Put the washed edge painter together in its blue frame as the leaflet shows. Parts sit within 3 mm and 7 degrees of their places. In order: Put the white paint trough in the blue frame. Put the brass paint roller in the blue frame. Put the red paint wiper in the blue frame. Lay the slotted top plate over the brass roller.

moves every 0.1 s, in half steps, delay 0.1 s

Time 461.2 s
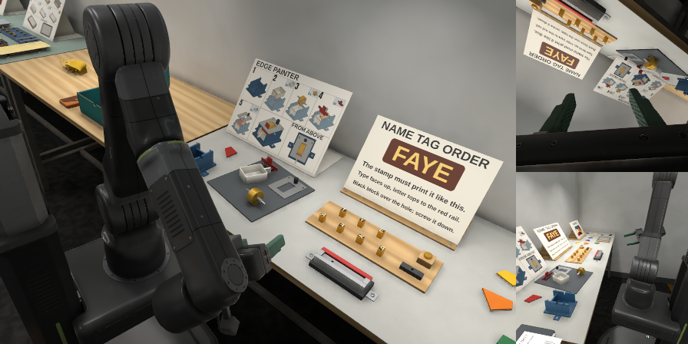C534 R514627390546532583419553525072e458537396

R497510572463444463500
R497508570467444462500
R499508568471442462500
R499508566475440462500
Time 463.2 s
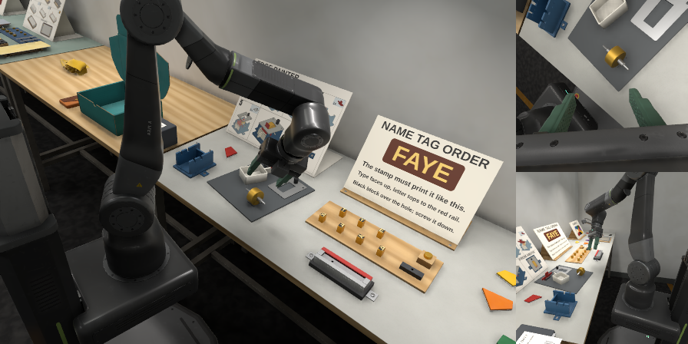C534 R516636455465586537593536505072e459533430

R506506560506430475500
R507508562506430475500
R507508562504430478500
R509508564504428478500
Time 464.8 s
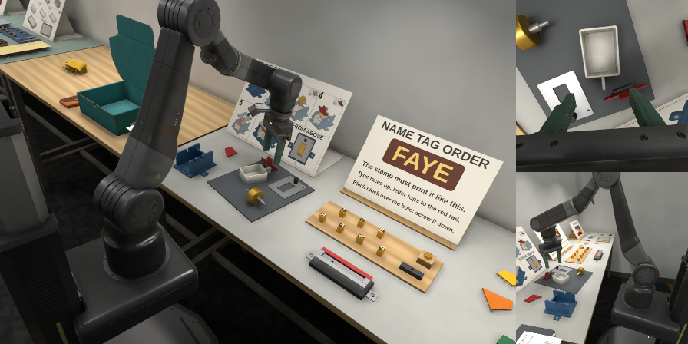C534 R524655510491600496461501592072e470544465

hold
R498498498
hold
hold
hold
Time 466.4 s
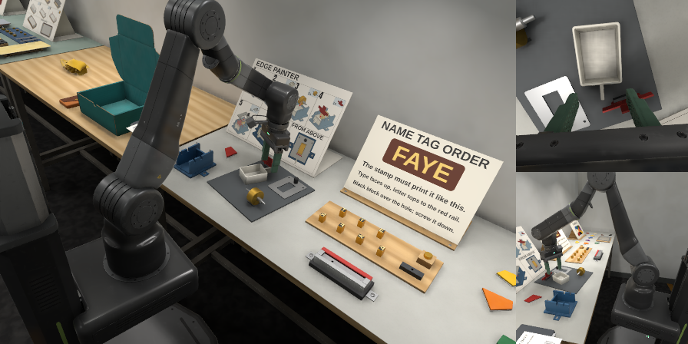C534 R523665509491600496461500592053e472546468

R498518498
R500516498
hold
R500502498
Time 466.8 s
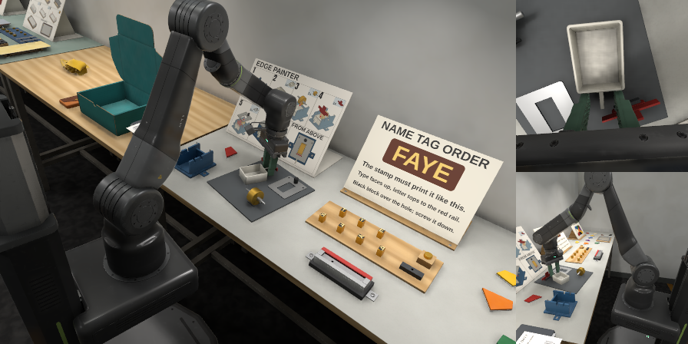C534 R522670509492600497461500592032e474548470

hold
hold
R498498498500500500468
hold
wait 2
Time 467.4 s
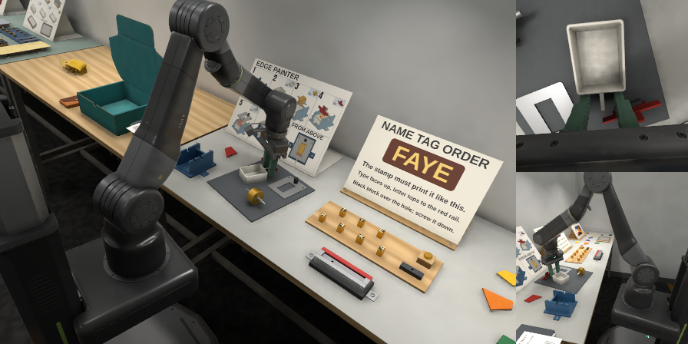C534 R522670509492600497461500592022e474548470

R500500500
hold
R500492498
R498478498
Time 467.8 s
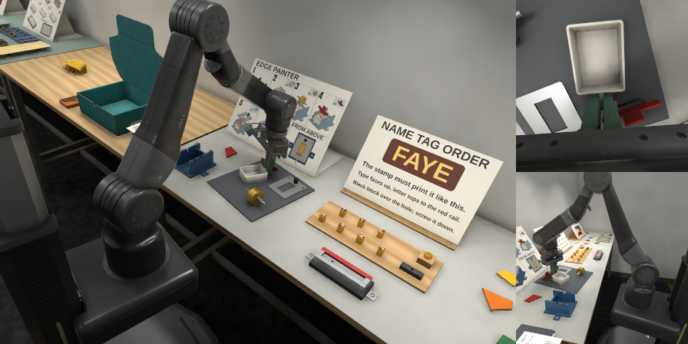C534 R523670509491600496461500592004e474548471

R498458498
R498440498
R490428499500514500500
R474426498498538500500
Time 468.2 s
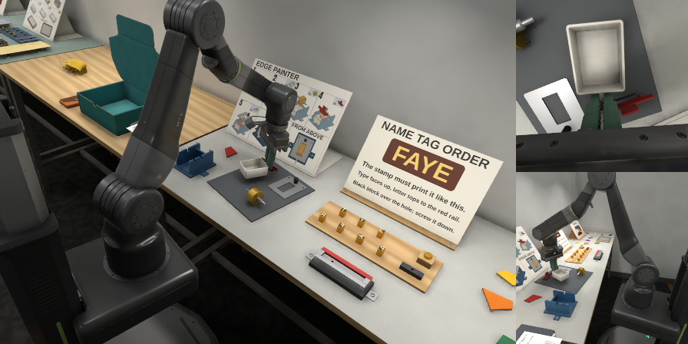C534 R522662509492600497461500592004e471545467

R458436497498556500500
R444456496498562500500
R438476497498562502500
R438488497496562502500
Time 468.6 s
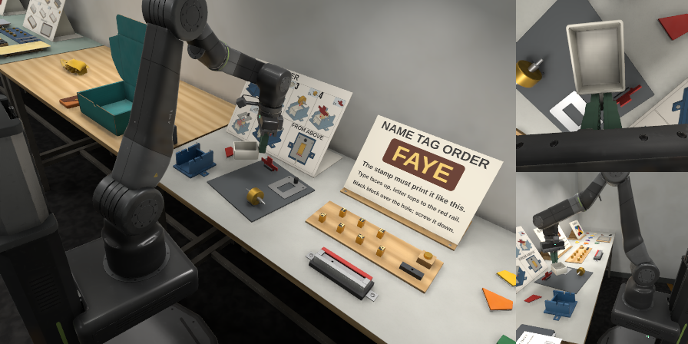C534 R514650509491600499495501600004e462539459

R442494496496564502500
R444498496498564500500
R446500496498562500500
R446498498498562502500
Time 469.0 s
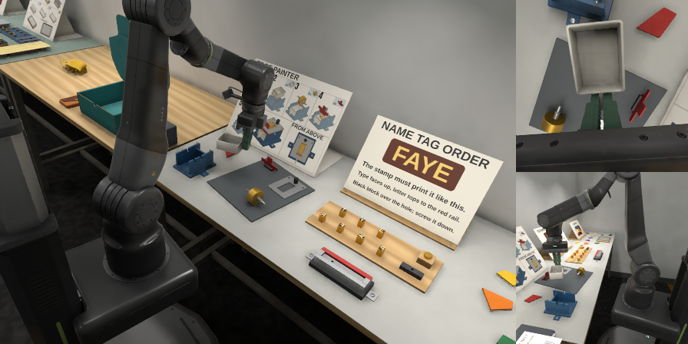C534 R502648508491600501541503591004e455536453

R448498498498564502500
R450498498498564502500
R450500496500564502500
R448500496500564504500
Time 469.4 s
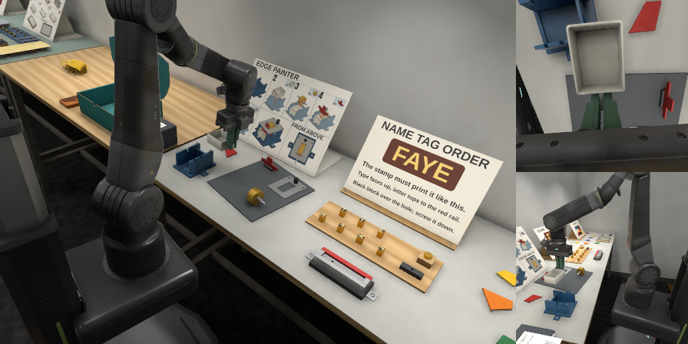C534 R492648508491600504574504567004e449534448

R448498498500562504500
R448498498498562502500
R448498496498564502500
R446498498500564504500
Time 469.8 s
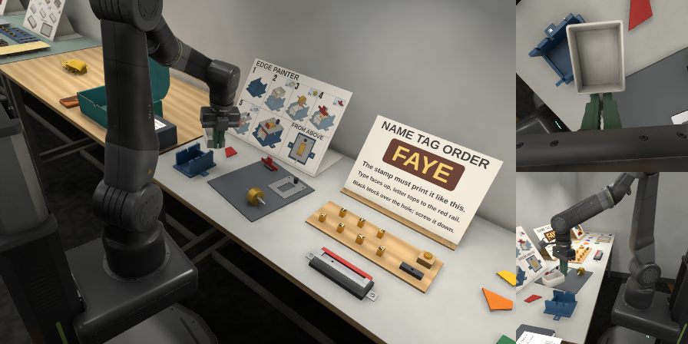C534 R480648508492599507597506522004e444533443

R444498498502564504500
R442500496500564504500
R440502496500562504500
R436504497502560502500
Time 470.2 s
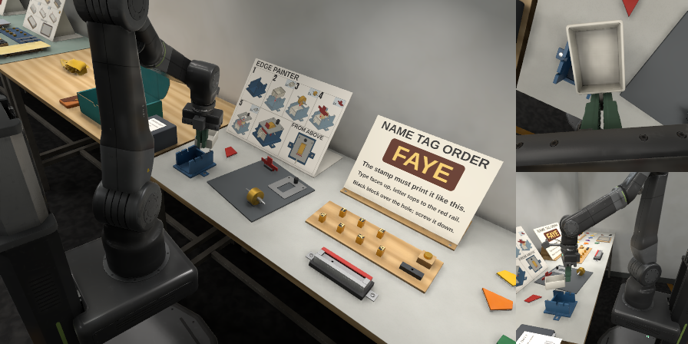C534 R469648508494599511598508481004e440532436

R438510497502556502500
R444520496502548504500
R460528497500534504500
R476530498500516502500
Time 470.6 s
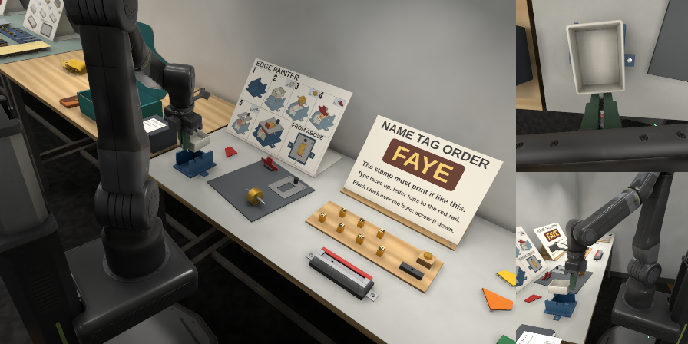C534 R456650507498599513581509442004e437531432

R490524499
hold
hold
hold
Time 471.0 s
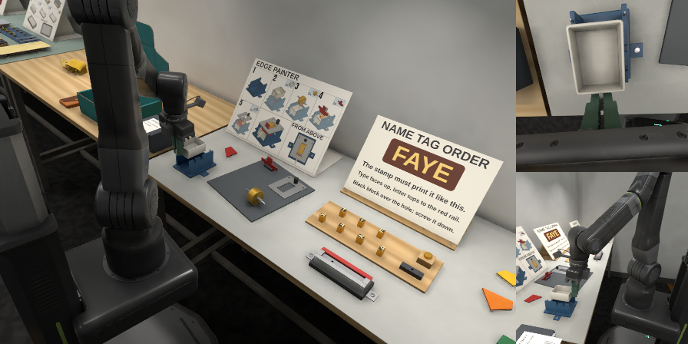C534 R451655507499599513574510434004e437532436

hold
R502500500
hold
R502500500
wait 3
R502504500
R502508498
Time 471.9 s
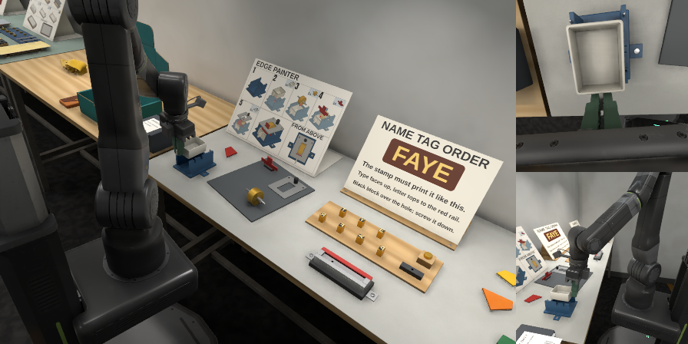C534 R452656507499599513574510434004e437532436

R504510498502500500500
R506510496
R504510496500500498500
R502510498498500496500
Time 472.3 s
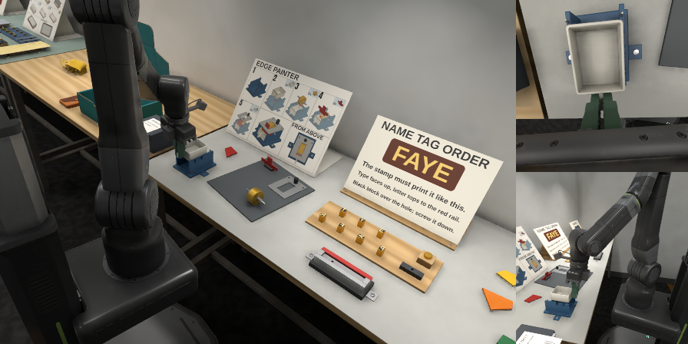C534 R452658507498599515574511434004e437532437

R500512498494500494500
R500512498494500494500
R500510500496500494500
R500510500496500496500
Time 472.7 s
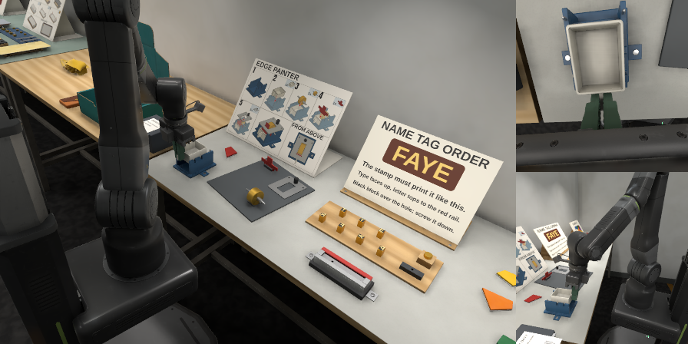C534 R452660507502599511575505434004e437532441

R500510500496500494500
R500510500496500494500
R500512500498500496500
R500512500
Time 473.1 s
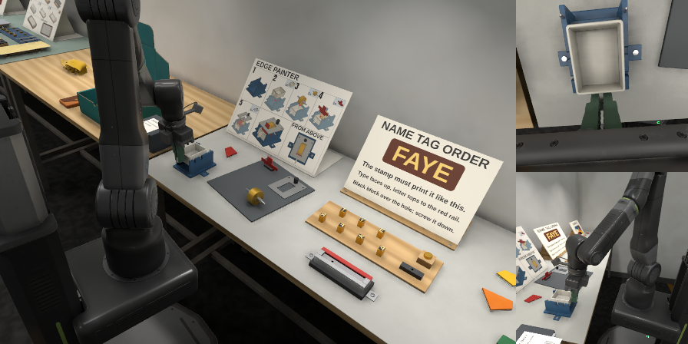C534 R452663507506600508575501434004e436533445

R500510498
R502510498500500500500
R502510500
R502510502
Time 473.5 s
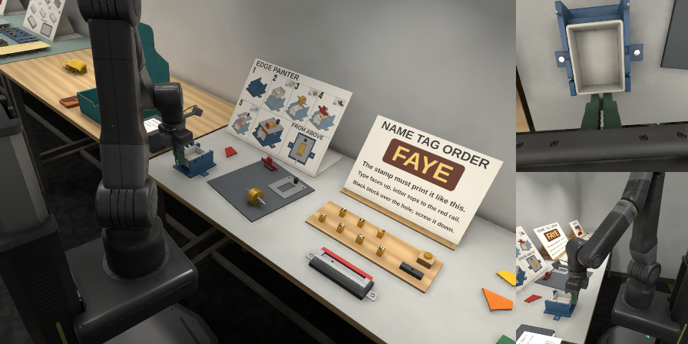C534 R452665507506600507575500434004e436533448

R502510502
R502510502
R502510502
R502510500
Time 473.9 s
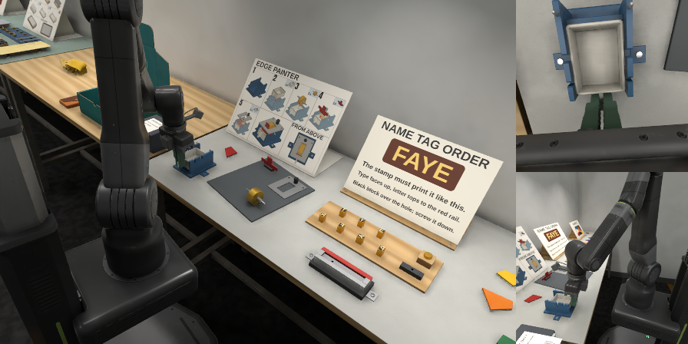C534 R452667507506600507575500434004e436534451

R502510500
R502510500
R502508500
hold
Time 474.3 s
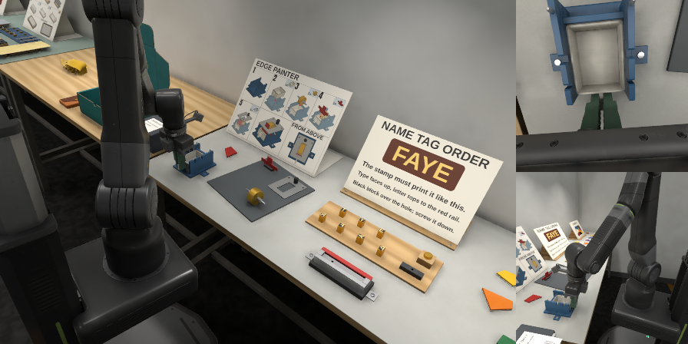C534 R452670507506600507575500434004e436535453

hold
R500500500
hold
hold
hold
hold
hold
hold
hold
R500500500500500500512
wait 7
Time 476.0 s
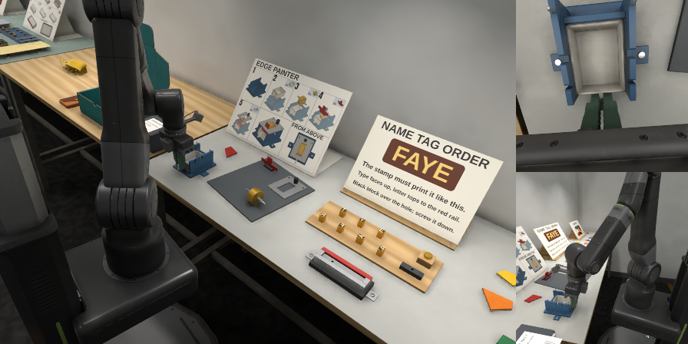C534 R452670507506600507575500434004e436535454

hold
hold
R502482498
R504464498
R506442496502500498500
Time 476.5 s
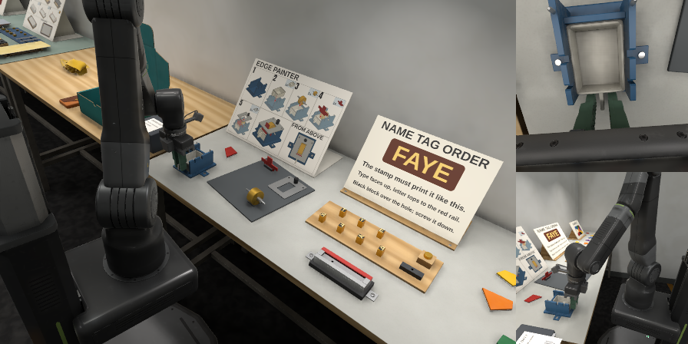C534 R452669507506600507575500434016e436535452

R514428493502502498500
R537424479504504496500
R561432463508506493532
R583456450507508491500
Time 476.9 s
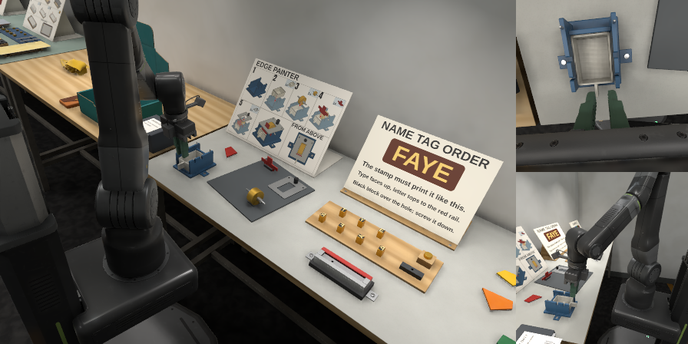C534 R456655506508599509574500433016e437532437

R594478445509508491500
R600494445509508489500
R602498442509508489500
R602502442509510489500
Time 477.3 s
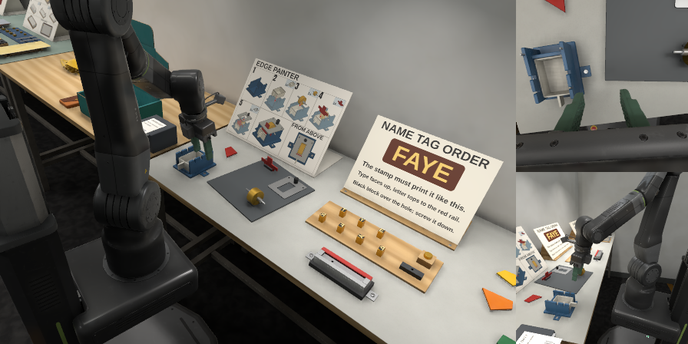C534 R475648494515598515570500429048e437531422

R602506442509510489500
R598512443507508489500
R594516445507508489500
R583522454505506490500
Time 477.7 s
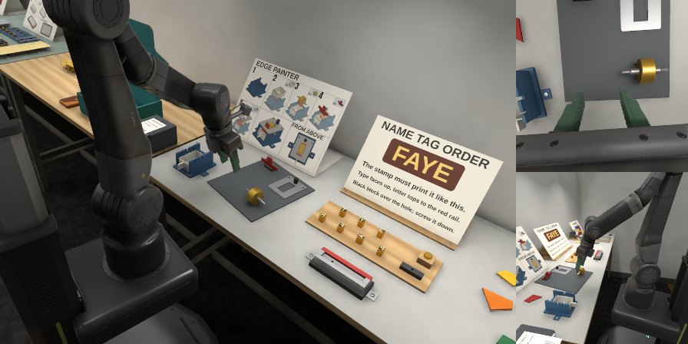C534 R496649482522595520565501424048e435531422

R567524461503504492500
R548524472
R531520482502502498500
R515512491500502498500
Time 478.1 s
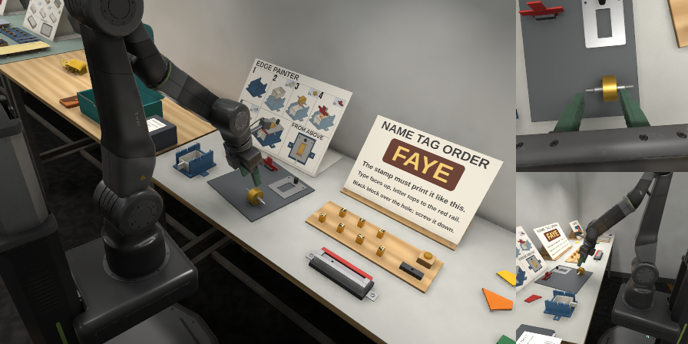C534 R510654474527594523563500423048e440531428

hold
hold
hold
R500516500
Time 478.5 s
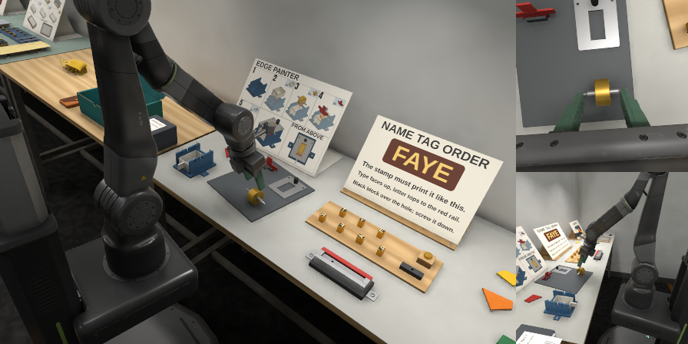C534 R512655473528593523563500422048e442531430

R500534498500498500500
R500540500
R500532500
R498526500
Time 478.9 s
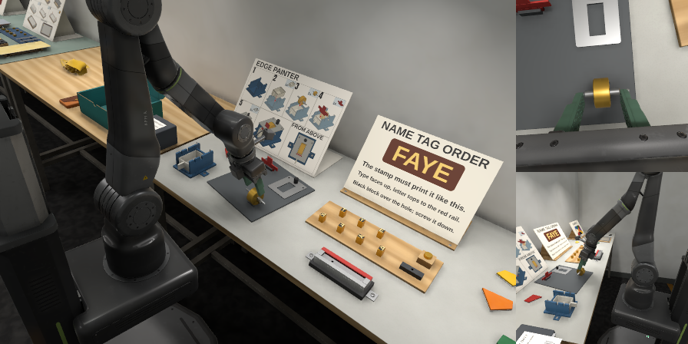C534 R512661473528593523563500423048e447532434

R498520498
R500512500
R500504500
hold
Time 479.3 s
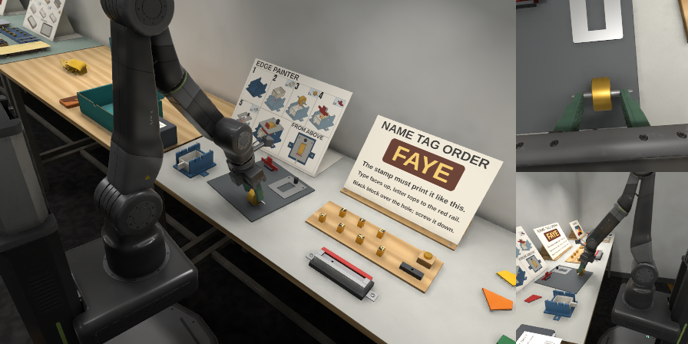C534 R512665473528593523563500423048e451533438

hold
R500498500500500500460
R500498500500500500460
R500500500500500500460
hold
R500500500500500500473
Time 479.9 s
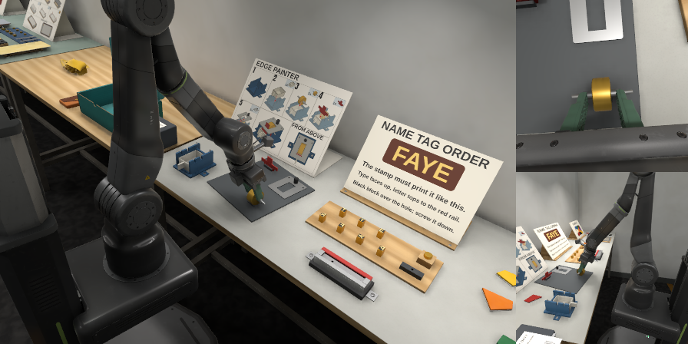C534 R512665473528593523563500423037e451533438

hold
R500492498
R500480498
R498460500
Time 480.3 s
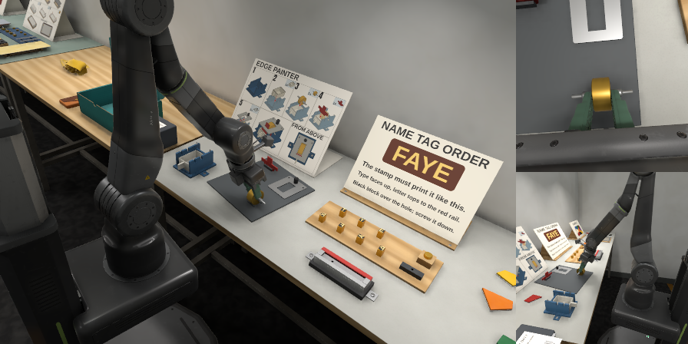C534 R512664472528593523563500423023e450533438

R496444502
R487430511502498500500
R472424524502496500500
R451436542500494500500
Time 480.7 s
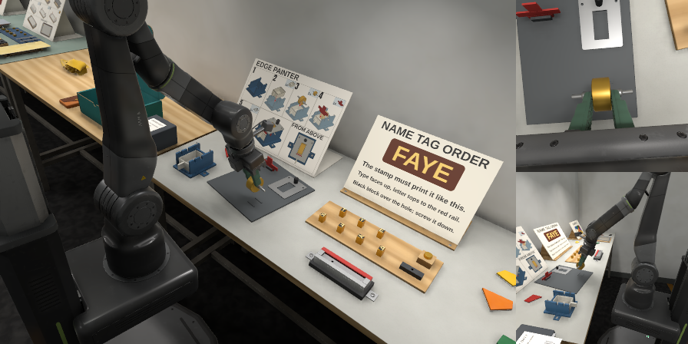C534 R510652474528593523564500423023e441531429

R432462559500494500500
R423484570500492500500
R419496572500492500500
R417500572500490502500
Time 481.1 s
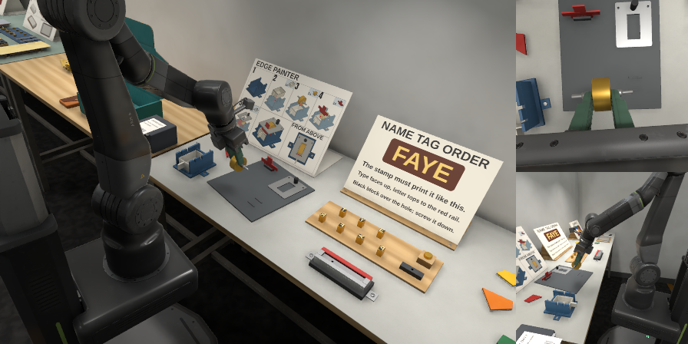C534 R496645487527593524567499426023e434531419

R417500572502490502500
R417500572502490500500
R417502572500492500500
R419506570500492502500
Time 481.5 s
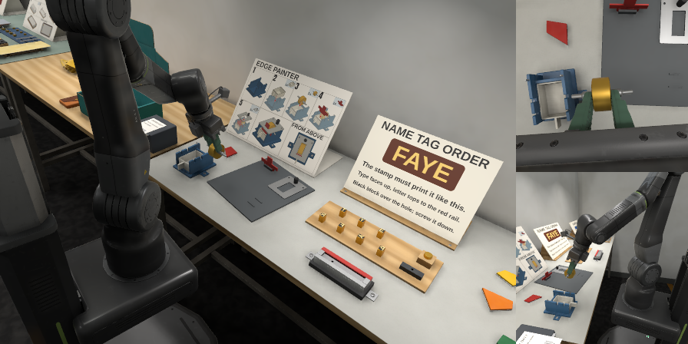C534 R479645502526593526572499431023e436531421

R423514568
R434526557502496502500
R451540542
R472544524
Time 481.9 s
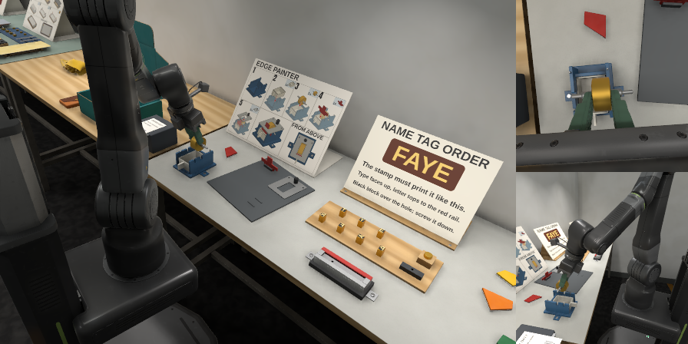C534 R464649515525593527574500433023e437531432

R489538511
R496526502
hold
hold
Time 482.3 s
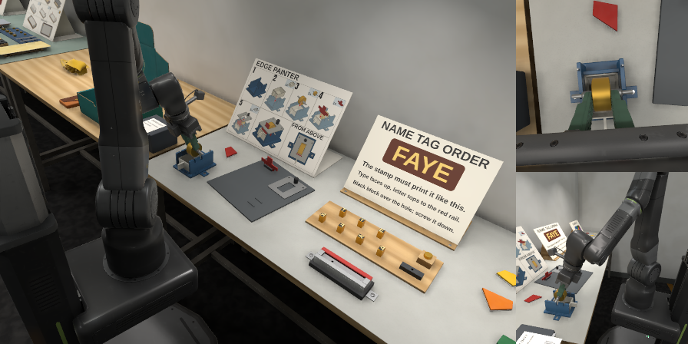C534 R461656517524593527575500433023e436532442

R502498498
hold
hold
hold
R500502498
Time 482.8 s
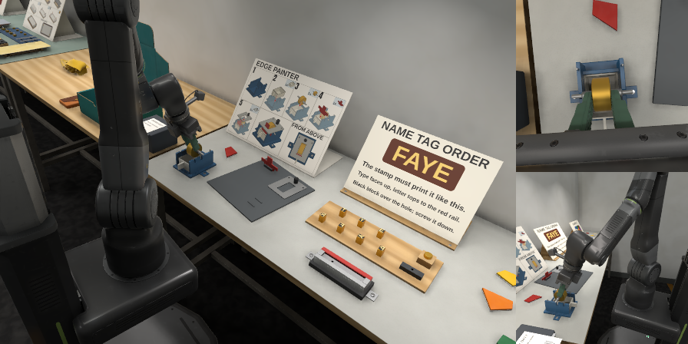C534 R461656517524593527575500433023e436532442

R500506498
R500510498
R500510500
R502510500
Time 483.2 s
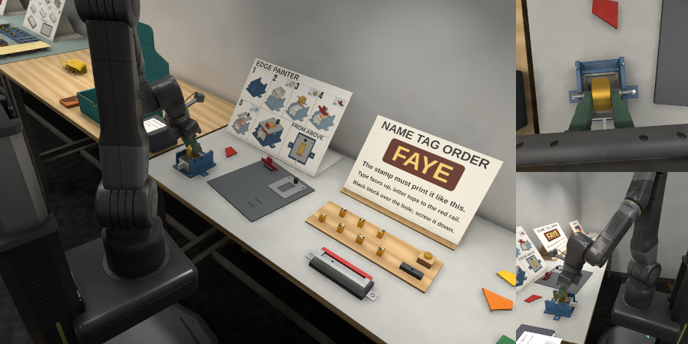C534 R461658517524593527575500433023e436533444

R502510498
R500510498
R500508500
R500506500
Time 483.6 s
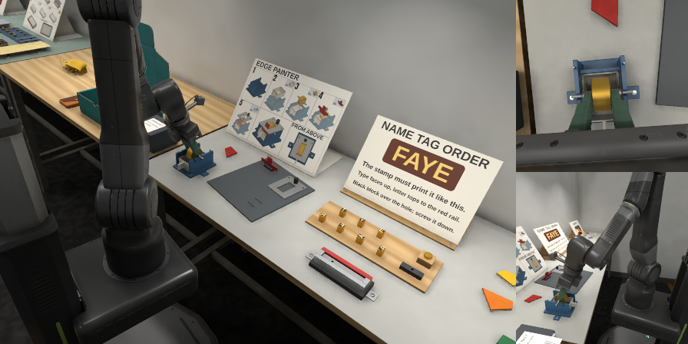C534 R461660517524593527575500433023e436533446

R500504498
R502502498
hold
hold
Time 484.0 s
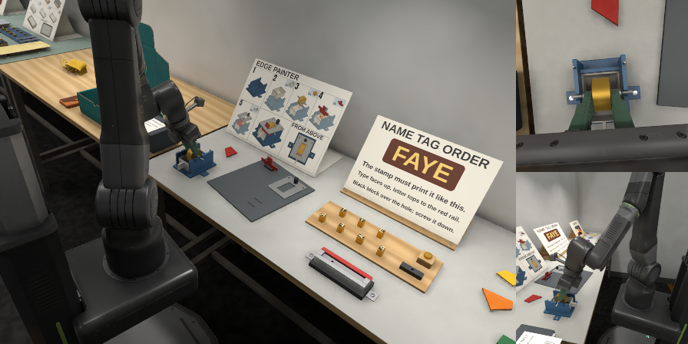C534 R461661517524593527575500433023e436533447

hold
R500502500500500500510
hold
hold
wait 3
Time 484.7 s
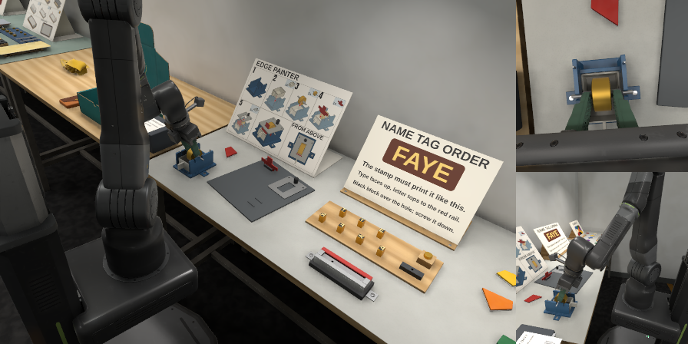C534 R461661517524593527575500433029e436533448

hold
hold
hold
hold
